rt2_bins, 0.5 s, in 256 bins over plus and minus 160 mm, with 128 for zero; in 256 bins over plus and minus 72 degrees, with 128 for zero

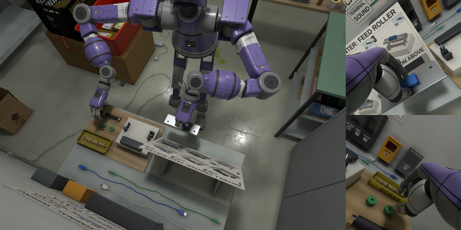R 484 -380 93, 42 -8 -91, 89 -16 42, 22, tips 15 28 124, 24 65 125, 6 64 125, -10 40 66. L 478 44 166, 7 -1 -100, -98 18 -7, 18, tips 15 -29 124, 23 -62 125, 7 -62 126, -10 -43 55. Base. Camera 887 151 1086, -43 -15 -89, -22 97 -6

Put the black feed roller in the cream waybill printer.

0 104 131 115 131 141 128 197 128 128 128 128 128 128 128 128 128 128 128 128 128 128 128 128 128 128 245 128 128 128 128 128 128 128 128 128 128 128 128 128 128 128
